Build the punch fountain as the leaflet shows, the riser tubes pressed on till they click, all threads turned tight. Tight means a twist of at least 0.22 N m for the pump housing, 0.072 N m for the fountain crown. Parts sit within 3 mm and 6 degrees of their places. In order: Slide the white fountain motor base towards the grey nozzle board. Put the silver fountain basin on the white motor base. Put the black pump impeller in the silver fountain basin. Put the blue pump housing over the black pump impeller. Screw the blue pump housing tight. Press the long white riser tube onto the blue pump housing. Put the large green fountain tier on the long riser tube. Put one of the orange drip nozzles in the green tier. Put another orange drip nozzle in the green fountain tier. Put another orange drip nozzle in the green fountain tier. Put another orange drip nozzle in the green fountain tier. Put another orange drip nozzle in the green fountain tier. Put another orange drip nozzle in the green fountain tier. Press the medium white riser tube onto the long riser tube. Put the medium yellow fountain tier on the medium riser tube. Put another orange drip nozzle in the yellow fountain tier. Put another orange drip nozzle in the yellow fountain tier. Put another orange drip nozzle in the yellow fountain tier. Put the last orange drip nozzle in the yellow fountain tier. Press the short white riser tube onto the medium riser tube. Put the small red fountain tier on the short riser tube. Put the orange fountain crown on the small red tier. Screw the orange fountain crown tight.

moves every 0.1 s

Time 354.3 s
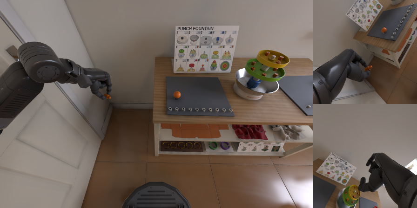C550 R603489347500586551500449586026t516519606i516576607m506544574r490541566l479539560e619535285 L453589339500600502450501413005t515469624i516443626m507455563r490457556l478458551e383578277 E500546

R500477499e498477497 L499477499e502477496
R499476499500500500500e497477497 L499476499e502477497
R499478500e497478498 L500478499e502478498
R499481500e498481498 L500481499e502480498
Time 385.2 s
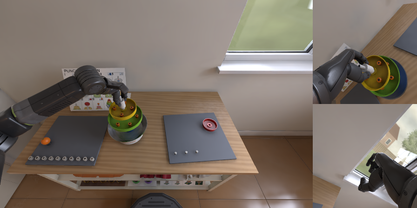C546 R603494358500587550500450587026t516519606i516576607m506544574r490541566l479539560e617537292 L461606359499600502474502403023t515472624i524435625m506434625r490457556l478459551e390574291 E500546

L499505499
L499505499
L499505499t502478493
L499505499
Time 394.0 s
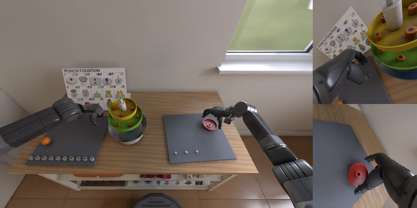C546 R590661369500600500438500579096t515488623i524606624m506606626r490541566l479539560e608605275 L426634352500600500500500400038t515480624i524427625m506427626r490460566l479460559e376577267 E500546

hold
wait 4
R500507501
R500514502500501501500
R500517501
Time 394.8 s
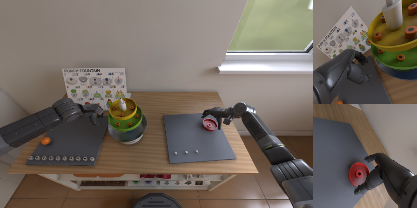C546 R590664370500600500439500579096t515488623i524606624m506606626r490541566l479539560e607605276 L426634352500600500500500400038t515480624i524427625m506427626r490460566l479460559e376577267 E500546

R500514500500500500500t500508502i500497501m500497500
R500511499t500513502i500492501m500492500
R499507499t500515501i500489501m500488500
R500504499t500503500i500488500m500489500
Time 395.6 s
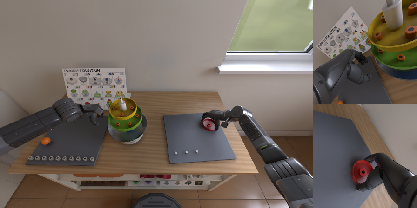C546 R590670370500600500439500579084t515499625i524598626m506598625r490541564l479539558e604607277 L426634352500600500500500400038t515480624i524427625m506427626r490460566l479460559e376577267 E500546

R500499499t500517501i499490501m500491500r500500497
Rr500500497l501501498
R500498499l501501498
R498490499r500500497l501501498
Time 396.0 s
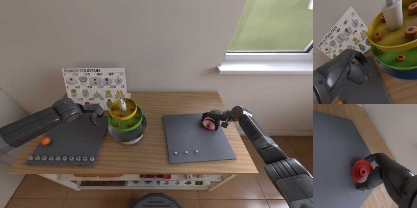C546 R590670370500600500439500579082t515500625i524597625m506597625r490541561l479540555e604607277 L426634352500600500500500400038t515480624i524427625m506427626r490460566l479460559e376577267 E500546

R493480499l500500498
R480472497500499500500r500501497l500500498
R466470496500498500500
R457469495500497500500r500501498l500501498
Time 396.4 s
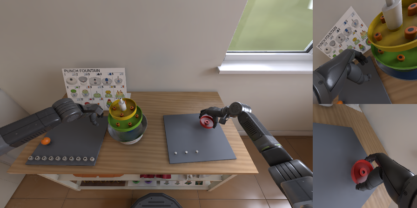C546 R582660369500600500438500578082t515500625i524597625m506597625r490541558l479540553e606606275 L426634352500600500500500400038t515480624i524427625m506427626r490460566l479460559e375577267 E500546

R454469496500497500500
R453469495500497500500
R454469495500497501500r499501499l500501499
R454470495500497501500
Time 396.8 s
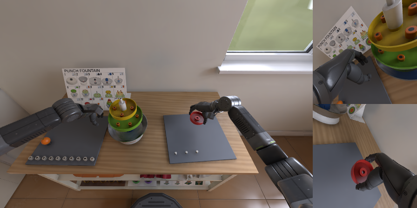C546 R563648367500600500435500576082t515500625i524597625m506597625r490542557l478541552e604606278 L426634352500600500500500400038t515480624i524427625m506427626r490460566l479460559e376577267 E500546

R453469496500497500500
R454469495500497500500
R454469495500497501500
R454470495500497501500
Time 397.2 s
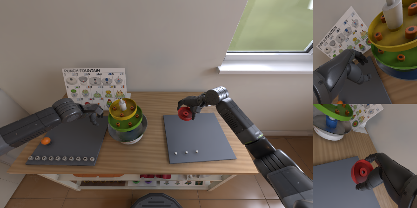C546 R543635366500600500431500573082t515500625i524597625m506597625r490542556l478542551e598606284 L426634352500600500500500400038t515480624i524427625m506427626r490460566l479460559e376577267 E500546

R454470495500497500500
R454469495500497500500
R454469495
R455470495500498500500
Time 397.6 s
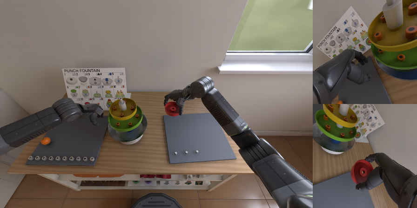C546 R524623364500600500429500570082t515500625i524597625m506597625r490542556l478542551e588604293 L427634352500600500500500400038t515480624i524427625m506427626r490460566l479460559e376577267 E500546

R454469494500497500500
R455469495500497500500
R455469495500497501500
R455470495500497501500
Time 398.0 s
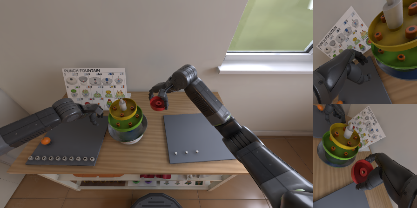C546 R504611362500600500426500567082t515500625i524597625m506597625r490542556l478542551e575599302 L427634352500600500500500400038t515480624i524427625m506427626r490460566l479460559e376577267 E500546

R454469495500497500500
R455470495500497500500
R454470494501497501500
R453475494501497500500
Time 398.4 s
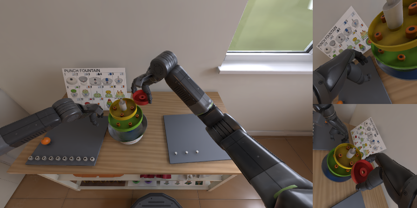C546 R484599361500600500423500564082t515500625i524597625m506597625r490542556l478542551e559590309 L427634352500600500500500400038t515480624i524427625m506427626r490460566l479460559e376577267 E500546

R452479494500497500500e469469513
R454486494500497501500e477465513
R461493496e482470509
R475501497501499501500e488483504
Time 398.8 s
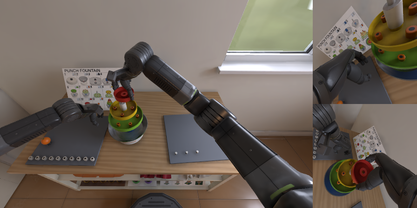C546 R465593359500600500421500561082t515500625i524597625m506597625r490542556l478542551e549577313 L427634352500600500500500400038t515480624i524427625m506427626r490460566l479460559e376577267 E500546

R488507498e495493502
R497507498e502498501
Re502496502
R502499499
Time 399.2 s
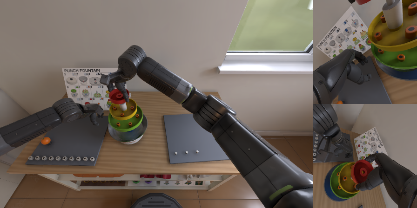C546 R461595358500600500421500561082t515500625i524597625m506597625r490542556l478542551e548575314 L427634352500600500500500400038t515480624i524427625m506427626r490460566l479460559e376577267 E500546

hold
hold
R501499499
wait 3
R502499499
hold
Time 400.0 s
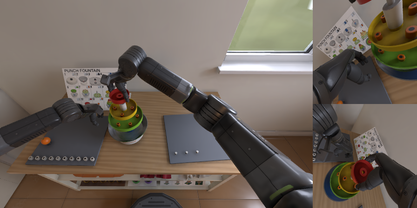C546 R462596359500600500421500561082t515500625i524597625m506597625r490542556l478542551e549575314 L427634352500600500500500400038t515480624i524427625m506427626r490460566l479460559e376577267 E500546

hold
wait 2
R501499498e501494502
hold
R502499499
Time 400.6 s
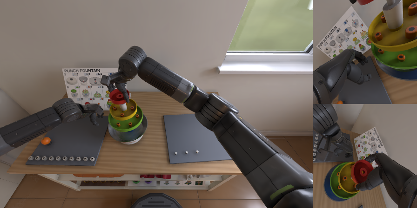C546 R462596358500600500421500561082t515500625i524597625m506597625r490542556l478542551e550574315 L427634352500600500500500400038t515480624i524427625m506427626r490460566l479460559e376577267 E500546

hold
R501499499
hold
R502500498
R503501498e503496502
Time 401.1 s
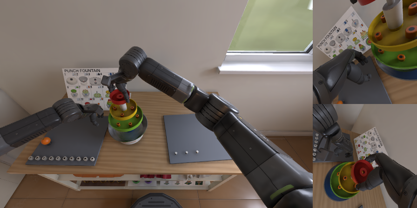C546 R462597358500600500421500561082t515500625i524597625m506597625r490542556l478542551e550574315 L427634352500600500500500400038t515480624i524427625m506427626r490460566l479460559e376577267 E500546

R503503499e504493503
R502503499e503495502
R502504499e502495502
R501504499e501495502
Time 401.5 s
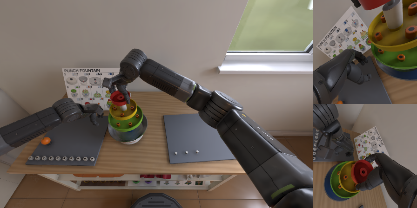C546 R462598358500600500421500561082t515500625i524597625m506597625r490542556l478542551e552572315 L427634352500600500500500400038t515480624i524427625m506427626r490460566l479460559e376577267 E500546

R501504499e500495502
R501504499e501497501
R501504499e500500500
R501504499e499501500
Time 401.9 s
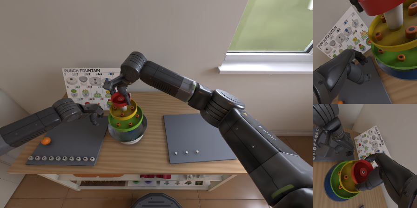C546 R462601358500600500421500561082t515500625i524597625m506597625r490542556l478542551e553571316 L427634352500600500500500400038t515480624i524427625m506427626r490460566l479460559e376577267 E500546

R501505498
R502504499
R502504499
R501504499
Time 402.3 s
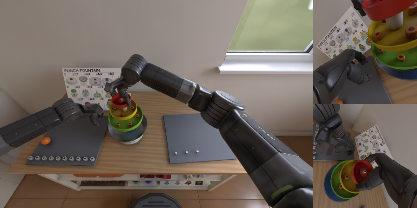C546 R462603358500600500421500561082t515500625i524597625m506597625r490542556l478542551e554572316 L427634352500600500500500400038t515480624i524427625m506427626r490460566l479460559e376577267 E500546

hold
R501500499
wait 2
Rt500508501i500495501m500496500
Rt499500500i500500501m500500501
Rt500499500i500501500m500501500
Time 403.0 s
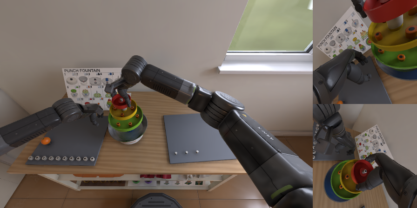C546 R462604358500600500421500561084t515499625i524598626m506598626r490542556l478542551e554573315 L427634352500600500500500400038t515480624i524427625m506427626r490460566l479460559e376577267 E500546

Rt500499500i500501500m500502500
Rt500499501i500501500m500502500
Rt500498500i500502500m500503500
Rt500493499i500506499m500506500r500500503l501498502
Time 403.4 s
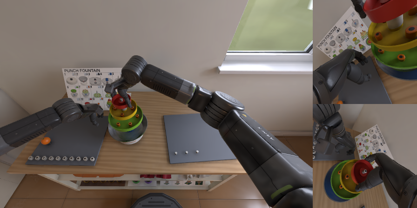C546 R462604358500600500421500561090t515496625i524601625m506600626r490542556l478542551e554573315 L427634352500600500500500400038t515480624i524427625m506427626r490460566l479460559e376577267 E500546

Rt501492498r500499504l500499503
Rr500497504l501498505
Rt500498499i499500500r500499505l500499504
hold
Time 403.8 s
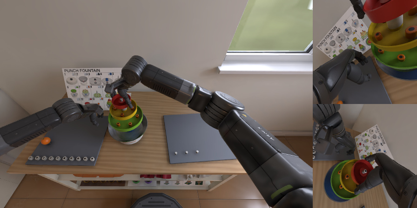C546 R462604358500600500421500561096t515488623i524606624m506605626r490540561l479540556e554573315 L427634352500600500500500400038t515480624i524427625m506427626r490460566l479460559e376577267 E500546

Rr500500504l500500502
R501493498i500499500r500500502
R502484498r500500502l500500502
R509478498500501500500
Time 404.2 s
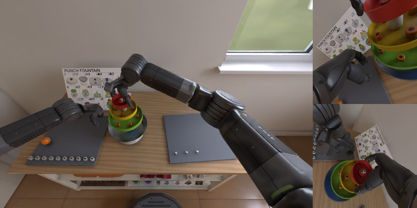C546 R462601358500600500421500561096t515489623i523604624m506605626r490540565l478540558e554571316 L427634352500600500500500400038t515480624i524427625m506427626r490460566l479460559e376577267 E500546

R521479497500504500500r500500501l501500501
R536486496500508500500 L497499498500498500500t500505500i500494500m500494500
R548494496500510500500l501499501 L489501497500493500500t500507500i500492500m500492500
R554502495499511500500 L480504496500487500500
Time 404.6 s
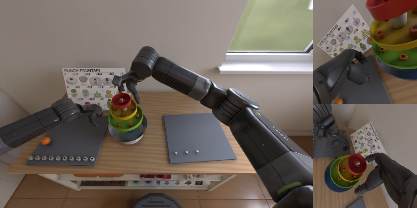C546 R476595357500600501427499568096t515489623i523605624m506605626r490540566l479539559e565571316 L425634352500600500505500400047t515484624i524422626m506422626r490460566l479460559e376577266 E500546

R555506495499512500500e545506492 L473506494500483500500
R554509494499512499500 L469507493500481500500
R554512494499511499500 L467507493501480501500
R554514495500511500500 L468507494500480501500
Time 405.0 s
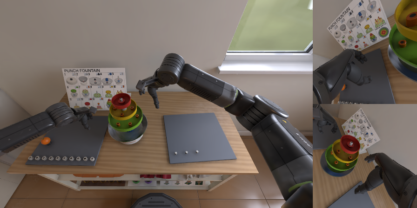C546 R498599355500600500439500580096t515489623i523605624m506605626r490540566l479539560e584574311 L412637350500600500530500405053t515487624i524419625m506419626r490460566l479460559e374576262 E500546

R554515495500511500500 L468507494500480500500
R553515495499511500500 L469506494500481500500
R553515495499511499500 L468507493500481500500
R551515495500511499500 L468506494500480501500e498496497
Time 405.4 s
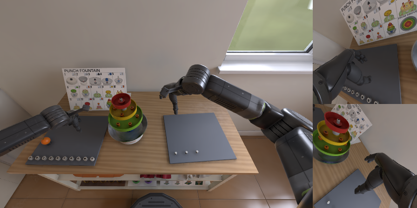C546 R520606354500600500453500589096t515489623i523605624m506605626r490540566l479539560e602579301 L398641347501600500556500417053t515487624i524419625m506419626r490460566l479460559e372575259 E500546

R546514495500510500500 L468506493500480501500
R538511496500508500500 L468506494500481500500
R528507497500506500500 L468507493500481500500
R516503498 L469507494500480501500
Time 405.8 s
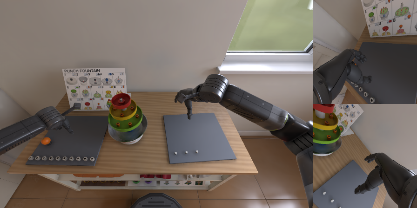C546 R536611352500600500465500594096t515489623i523605624m506605626r490540566l479539560e613580292 L384644345501600500577500437053t515487624i524419625m506419626r490460566l479460559e372575258 E500546

R507501499 L468507494500480501500
L468507494500481500500
L468507494500481500500
L468507494500480501500
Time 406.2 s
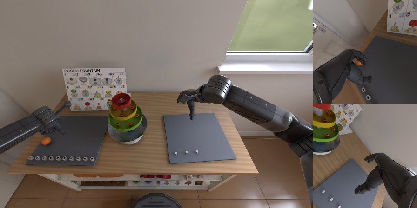C546 R538612352500600500465500594096t515489623i523605624m506605626r490540566l479539560e614580291 L370648343500600500592500461053t515487624i524419625m506419626r490460566l479460559e373577259 E500546

L469506494500480501500
L469506493500480500500
L469506493500480500500
L469506494500481501500
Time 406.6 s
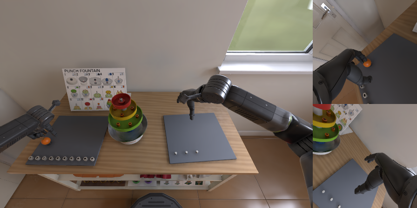C546 R538612352500600500465500594096t515489623i523605624m506605626r490540566l479539560e614580291 L356651340500600500599500490053t515487624i524419625m506419626r490460566l479460559e375579261 E500546

L471506495500482501500
L477504495500486500500e504503510
Re501497502 L484502496500490500500e503500507
L492500497500494501500
